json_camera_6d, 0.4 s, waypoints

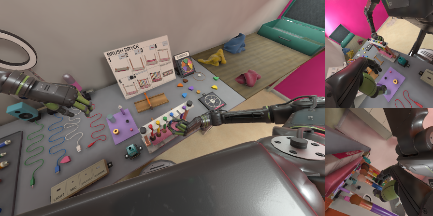R 45 76 544, -92 -32 24, -40 74 -54, 19, tips 15 31 125, 24 64 126, 7 64 125, -10 42 57, -22 42 52. L -306 19 399, 1 55 84, -99 14 -8, 42, tips 15 -18 124, 24 -75 125, 6 -76 126, -10 -40 66, -22 -39 59. Base. Head -16 56. Camera 625, 0 -55 -83
{"right": {"position": [0.045, 0.076, 0.544], "rotation": [0.007, 0.591, 0.806, -0.399, 0.741, -0.540], "gripper": 0.019, "thumb": [0.015, 0.031, 0.125], "index": [0.024, 0.064, 0.126], "middle": [0.007, 0.064, 0.125], "ring": [-0.010, 0.042, 0.057], "little": [-0.022, 0.042, 0.052]}, "left": {"position": [-0.306, 0.019, 0.399], "rotation": [0.162, 0.825, -0.542, -0.987, 0.139, -0.084], "gripper": 0.042, "thumb": [0.015, -0.018, 0.124], "index": [0.024, -0.075, 0.125], "middle": [0.006, -0.076, 0.126], "ring": [-0.010, -0.040, 0.066], "little": [-0.022, -0.039, 0.059]}, "base": [0.000, 0.000, 0.000], "head": [-0.272, 0.984]}

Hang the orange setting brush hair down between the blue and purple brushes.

{"right": {"position": [0.083, 0.085, 0.526], "rotation": [0.026, 0.613, 0.789, -0.393, 0.732, -0.556], "gripper": 0.020, "thumb": [0.015, 0.030, 0.125], "index": [0.024, 0.065, 0.125], "middle": [0.007, 0.065, 0.126], "ring": [-0.010, 0.040, 0.065], "little": [-0.021, 0.039, 0.059]}, "left": {"position": [-0.306, 0.019, 0.399], "rotation": [0.162, 0.825, -0.542, -0.987, 0.138, -0.085], "gripper": 0.042, "thumb": [0.015, -0.018, 0.124], "index": [0.024, -0.075, 0.125], "middle": [0.006, -0.076, 0.125], "ring": [-0.010, -0.040, 0.065], "little": [-0.021, -0.039, 0.059]}, "base": [0.000, 0.000, 0.000], "head": [-0.272, 0.984]}
